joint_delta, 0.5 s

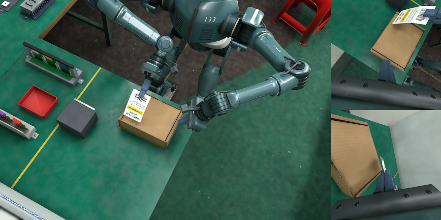R joints 119 22 -111 123 -133 81 21, 501 -43 176, 88 1 -48, 48 -2 88, 0. L joints 119 43 -113 91 -55 62 -30, 529 141 161, 17 -46 -87, -94 -35 0, 0. Torso joints 264. Base. Camera 979 218 1173, -42 -14 -90, -45 89 7

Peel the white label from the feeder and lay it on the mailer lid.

R460382512461495557554501
